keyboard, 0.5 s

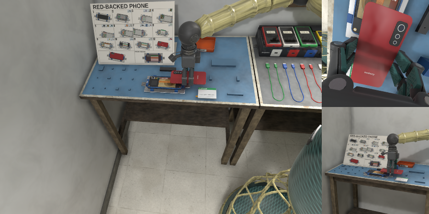R 62 716 695, 0 100 1, 14 -1 99, 78. Base. Camera 1585, -8 81 59, 100 9 0

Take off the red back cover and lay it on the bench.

> d121 f10 w7 x4
